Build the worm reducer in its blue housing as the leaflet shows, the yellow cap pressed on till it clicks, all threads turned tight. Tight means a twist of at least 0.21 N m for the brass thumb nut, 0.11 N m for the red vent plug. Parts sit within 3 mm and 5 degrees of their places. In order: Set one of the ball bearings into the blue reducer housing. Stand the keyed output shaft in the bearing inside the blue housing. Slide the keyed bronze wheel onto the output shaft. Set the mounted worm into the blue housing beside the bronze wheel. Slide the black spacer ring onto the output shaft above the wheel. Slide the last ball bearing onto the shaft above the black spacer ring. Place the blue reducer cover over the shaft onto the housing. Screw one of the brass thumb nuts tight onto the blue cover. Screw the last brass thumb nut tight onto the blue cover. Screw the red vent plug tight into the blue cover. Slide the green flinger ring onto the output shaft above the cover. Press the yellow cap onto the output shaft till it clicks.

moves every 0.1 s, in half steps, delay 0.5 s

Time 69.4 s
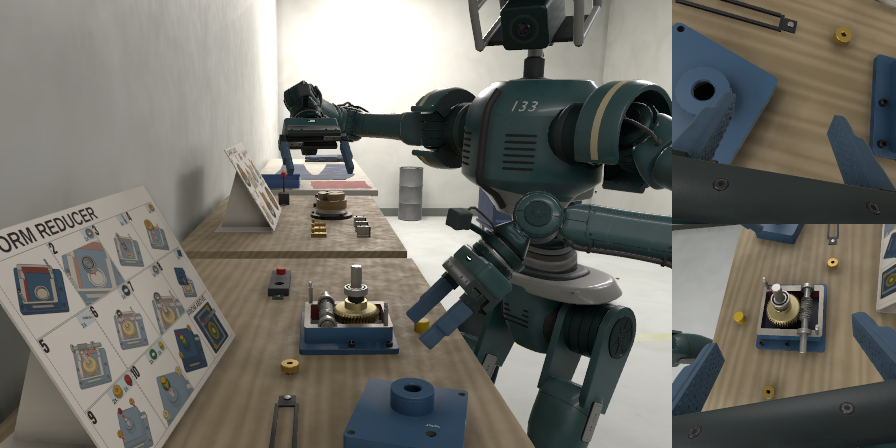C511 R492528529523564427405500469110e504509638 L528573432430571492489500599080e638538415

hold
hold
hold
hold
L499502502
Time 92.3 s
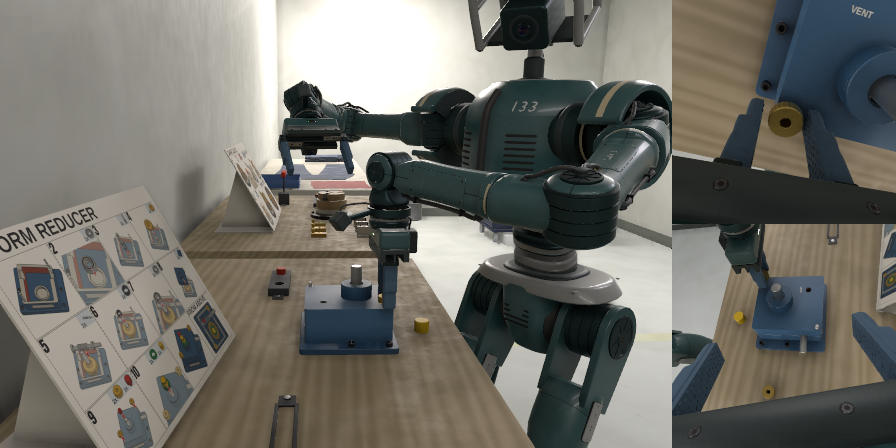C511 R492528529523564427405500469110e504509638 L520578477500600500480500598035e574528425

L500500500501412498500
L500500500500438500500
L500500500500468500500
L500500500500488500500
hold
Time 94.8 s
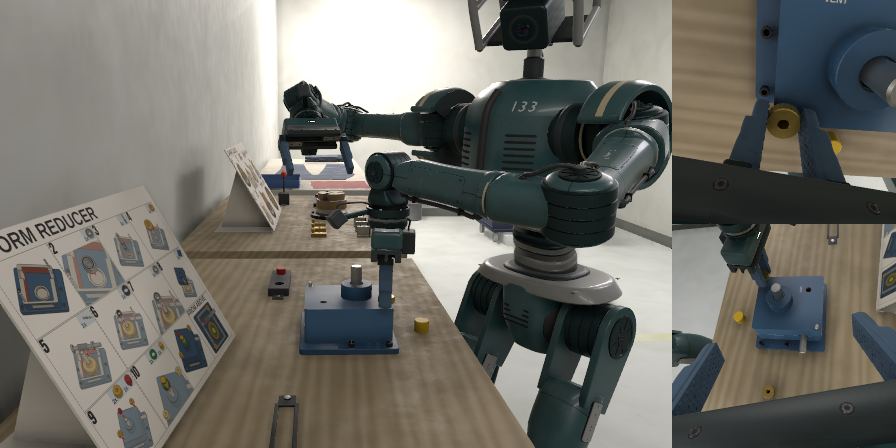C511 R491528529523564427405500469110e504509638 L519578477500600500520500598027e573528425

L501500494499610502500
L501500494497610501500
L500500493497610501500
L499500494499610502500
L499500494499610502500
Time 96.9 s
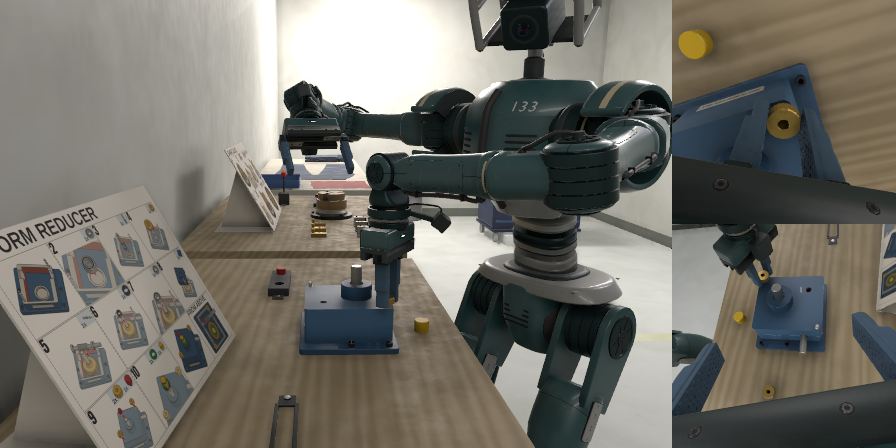C511 R492528529523564427405500469110e504509638 L520578477501600500451500413027e572518423

L500500500500408500500
L500500500498394499500
L500500500500392500500
L500500500500392500500e500500500
L501500498500392500500
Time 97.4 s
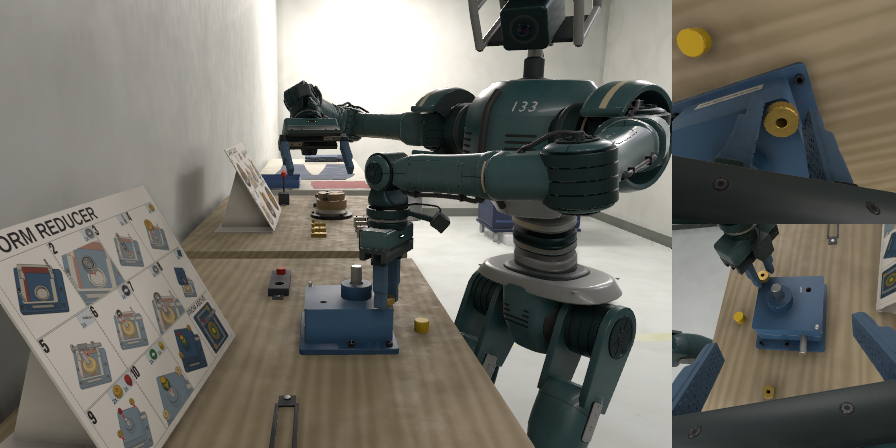C511 R492528529523564427405500469110e504509638 L520578477500600500454500411035e572518423

L500500500500394500500
L500500500500392500500
L500500500500392500500
L500500500500392500500
L499500502500392500500
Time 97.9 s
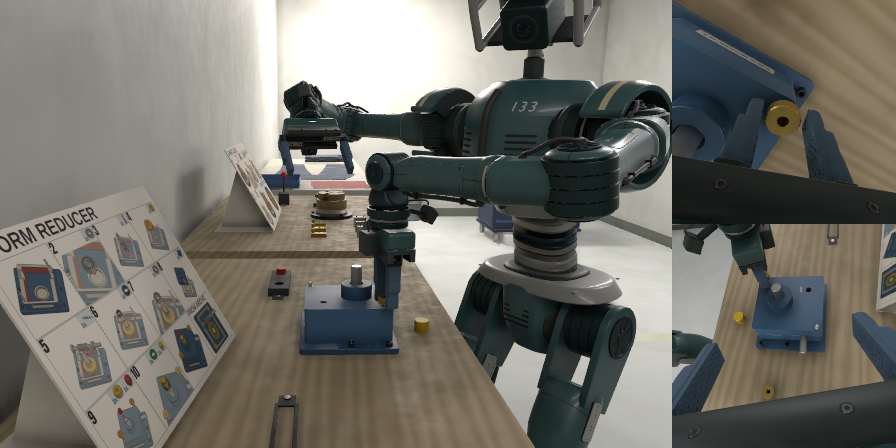C511 R492528529523564427405500469110e504509638 L520578477500600500542500409035e573520423

L499500502500392500500
L500502500500392500500
L500500500500392500500
L500500500500392500500
L500500500500392500500
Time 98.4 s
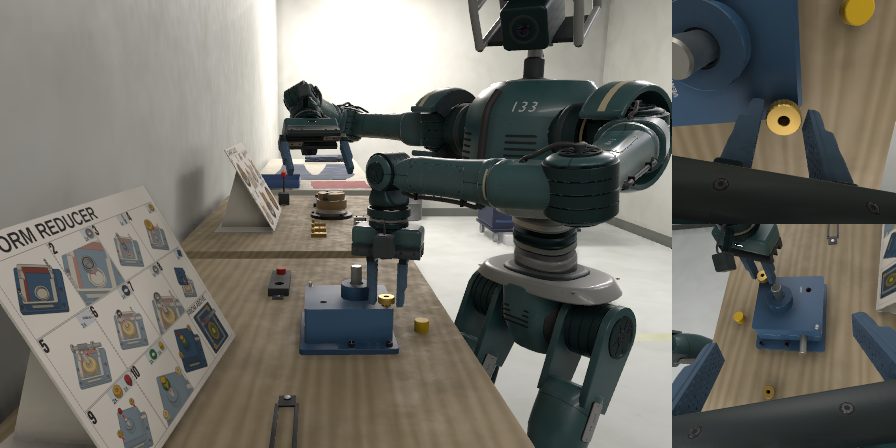C511 R492528529523564427405500469110e504509638 L520578477500600500599500483035e573522424

L500500500500394500500
L500500500500392500500
L500500500500392500500
L500500500500392500500
L500500500500394500500
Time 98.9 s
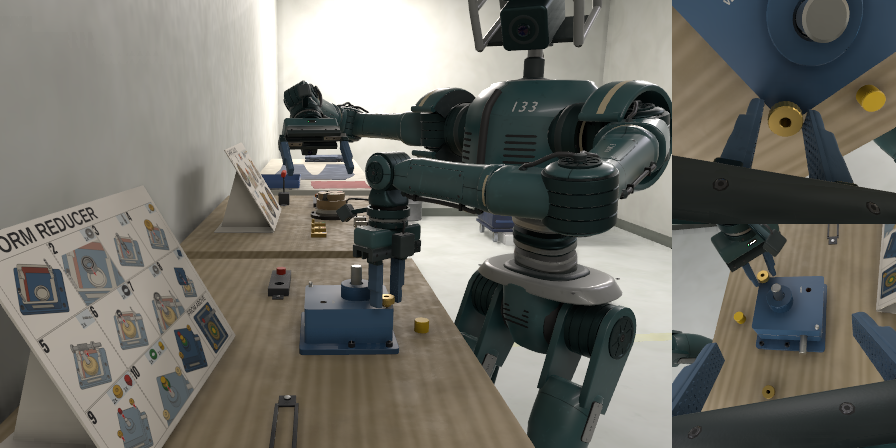C511 R492528529523564427405500469110e504509638 L520578477500600500569500572035e573525424

L500500500500392500500
L500500500500392500500
L500500500500392500500
L500500500500394500500
L500500500500404500500
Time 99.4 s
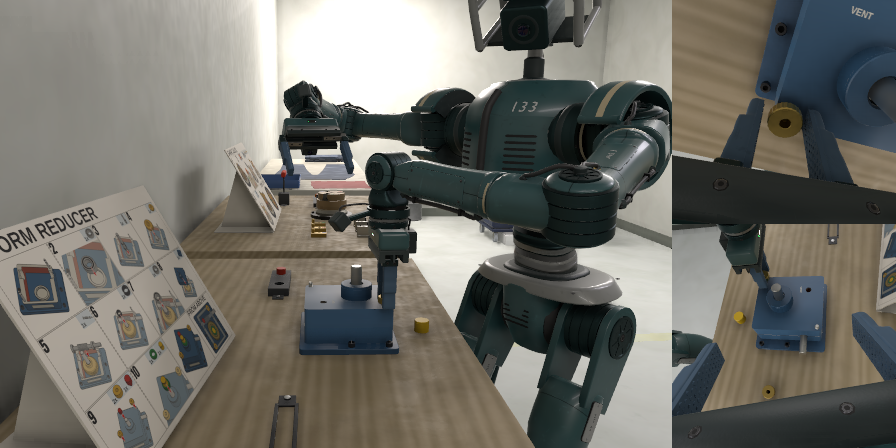C511 R492528529523564427405500469110e504509638 L520578477500600500480500598035e574528425

L500500500501426498500
L500502500501452498500
L500500500500478500500
hold
hold
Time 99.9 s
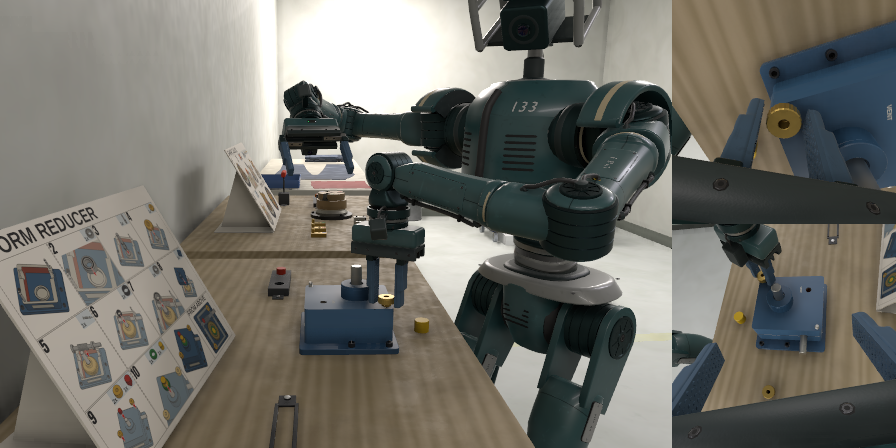C511 R492528529523564427405500469110e504509638 L520578477500600500408500538035e574533426

L500500500500500500465
hold
hold
hold
L500500500500518500500
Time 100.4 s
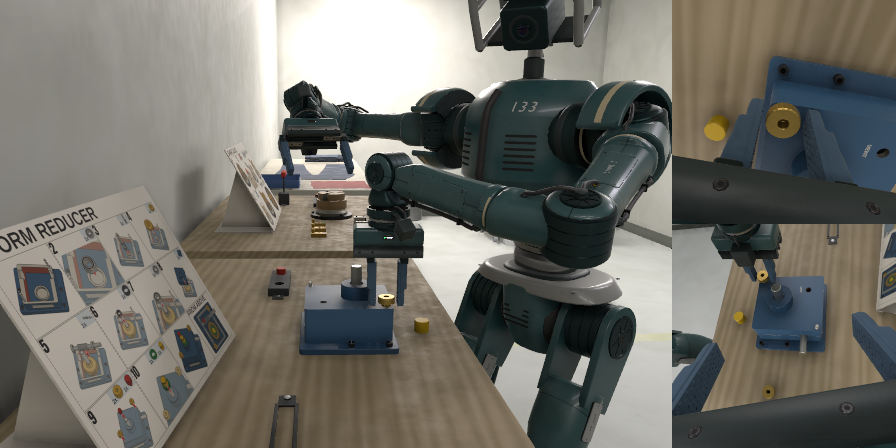C511 R492528529523564427405500469110e504509638 L520578477500600500400500501035e574535427

L500500500500558500500
L500500500500594500500
L500500500500608500500
L500500500500610500500
L500500500500612500500
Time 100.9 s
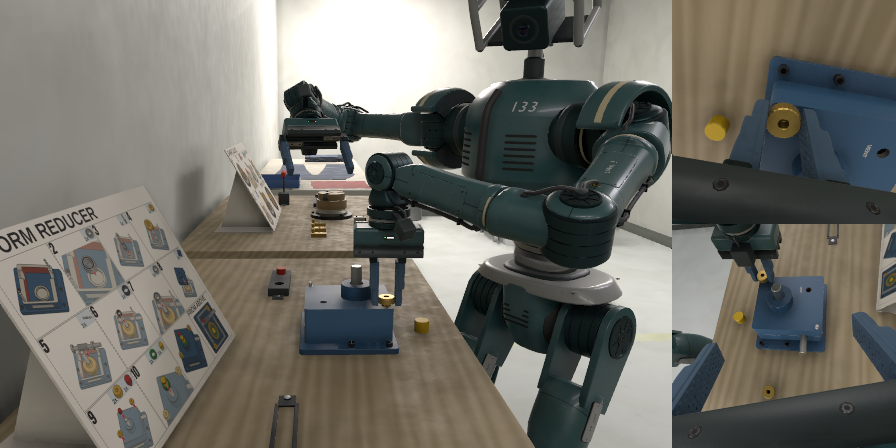C511 R492528529523564427405500469110e504509638 L520578477500600500400500501027e574535427

L501500498500612500500
L501500498502610501500
L501500498502610501500
L501500498502612501500
L501500498502612501500
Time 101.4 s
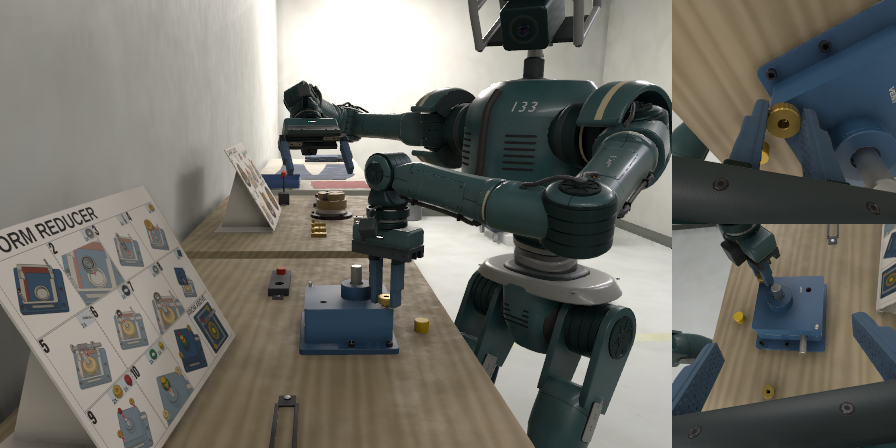C511 R491528529523564427405500469110e504509638 L520578477500600500428500569027e574531426

L502500497500610500500
L502500497500610500500
L502500497500612500500
L500500496500612500500
L500500496500610500500
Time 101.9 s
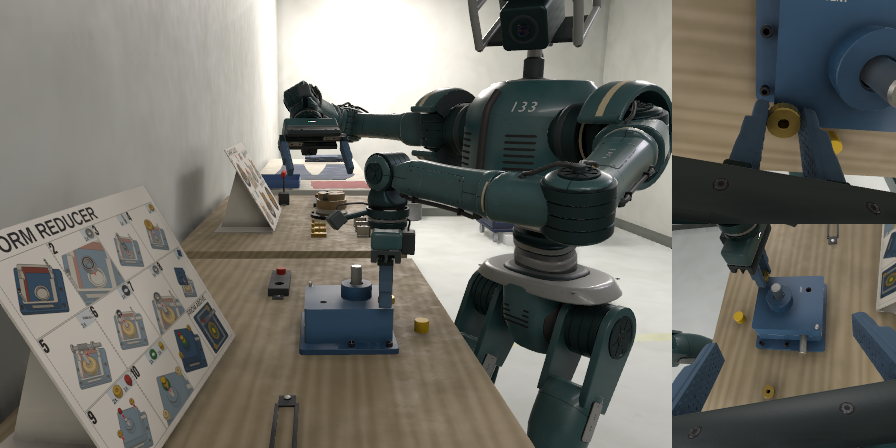C511 R491528529523564427405500469110e504509638 L520578477500600500520500598027e573527425

L500500496500610500500
L500500496500610500500
L500500496500610500500
L499500494499612502500
L499500494501612503500
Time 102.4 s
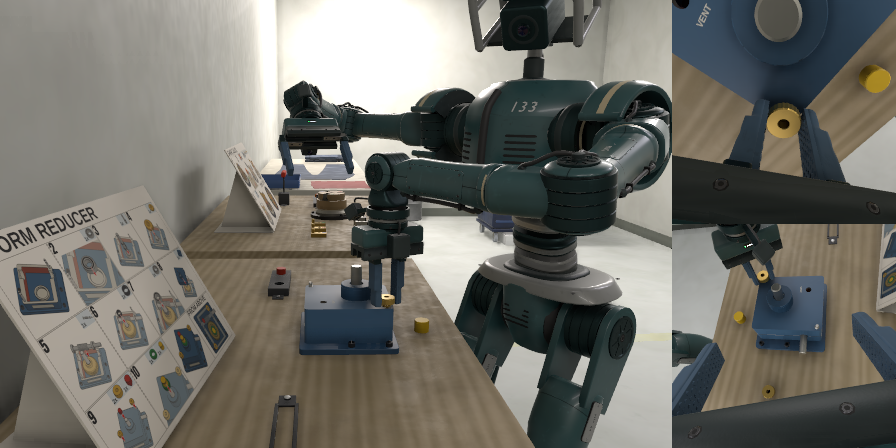C511 R492528529523564427405500469110e504509638 L520578477500600500594500535027e573524424

L498500496502612501500
L498500496500610500500
L498500496499610502500
L498500496501612503500
L498500496501612503500
